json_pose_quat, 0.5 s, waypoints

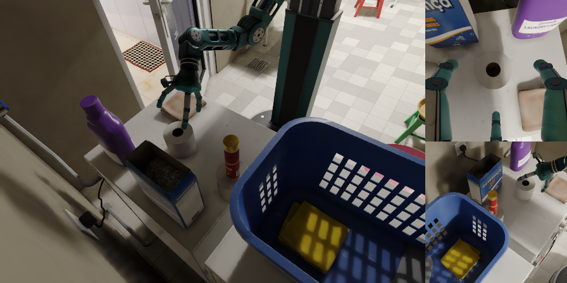R 698 -92 167, 44 -6 -89, -57 -79 -23, 148, tips 0 -83 153, 72 42 153, -72 41 153. Camera 1070 430 782, -43 -44 -79, -63 77 -9
{"arm": {"position": [0.698, -0.092, 0.167], "rotation": [0.044, -0.919, 0.321, -0.226], "gripper": 0.148, "thumb": [0.000, -0.083, 0.153], "index": [0.072, 0.042, 0.153], "middle": [-0.072, 0.041, 0.153]}}

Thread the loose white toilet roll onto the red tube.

{"arm": {"position": [0.703, -0.083, 0.106], "gripper": 0.133, "thumb": [0.000, -0.076, 0.154], "index": [0.062, 0.036, 0.154], "middle": [-0.062, 0.036, 0.154]}}
